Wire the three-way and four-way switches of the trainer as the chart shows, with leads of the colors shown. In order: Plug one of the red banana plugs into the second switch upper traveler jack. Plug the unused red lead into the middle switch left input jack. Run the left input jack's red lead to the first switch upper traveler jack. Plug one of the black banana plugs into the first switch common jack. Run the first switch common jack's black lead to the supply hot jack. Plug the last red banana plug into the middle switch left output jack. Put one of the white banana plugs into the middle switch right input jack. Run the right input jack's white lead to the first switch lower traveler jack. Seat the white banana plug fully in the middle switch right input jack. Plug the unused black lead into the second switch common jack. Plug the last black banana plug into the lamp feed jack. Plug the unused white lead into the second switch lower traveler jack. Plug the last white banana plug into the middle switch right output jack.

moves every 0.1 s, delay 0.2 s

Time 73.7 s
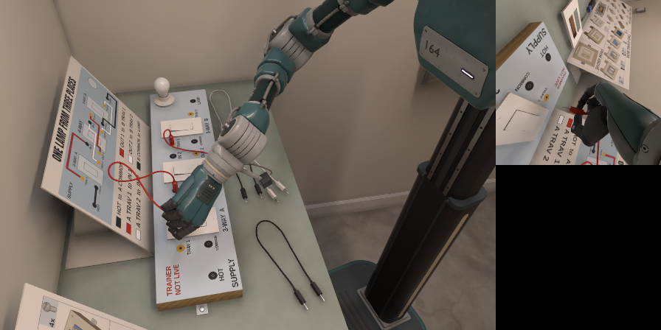C546 R462669368427568510488501401000t517535606i520555608m507545563r490543556l478542551e528624463

Rt502506498i500494497r500501499
R501501501t502503499i500496498
hold
Rt501504498m500500501r500500501
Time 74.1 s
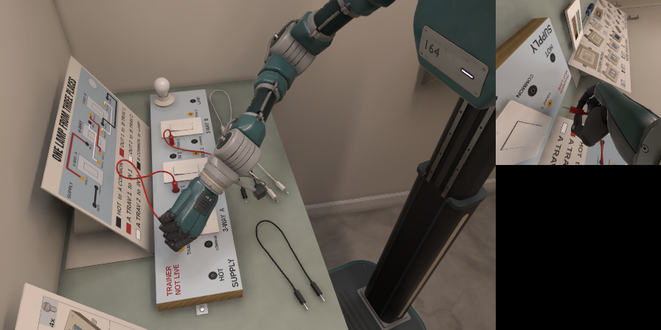C546 R461673367426567507490499400000t518535606i519555608m507545563r490543556l478542551e528625463

Rt500504498
R502500500500500501500
hold
hold
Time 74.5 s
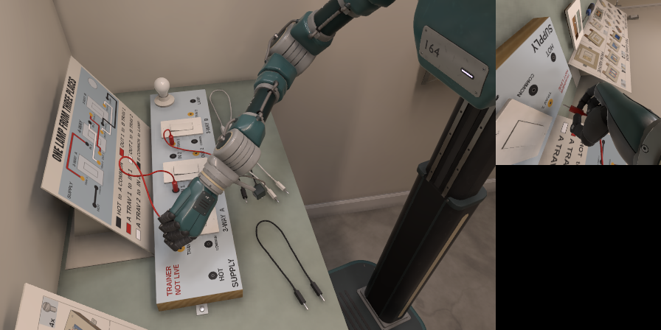C546 R461673367426567507490499400001t518535606i519556608m507545563r490543557l478542551e529625463

R501499499
hold
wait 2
R497506500499501500500
R493513499498501500500
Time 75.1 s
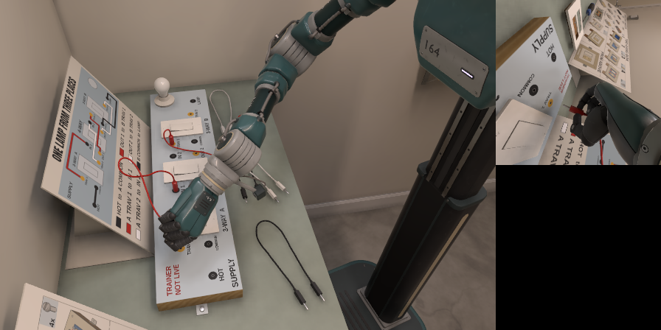C546 R461673367426567507490499400001t518535606i519556608m507545563r490543557l478542551e529626463

R493517499498501500500
R496515499498501500500
R499512500
R500507500
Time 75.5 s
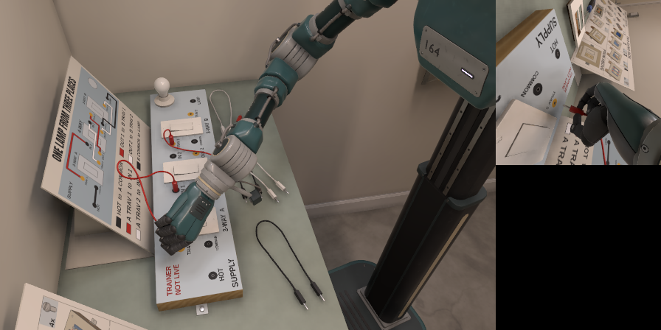C546 R459679367426567506488497401001t518535606i519556608m507545563r490543557l478542551e530628460

R501503500
hold
Rt501505498i501495497l501499500
Rt501506498i501494497r500500499
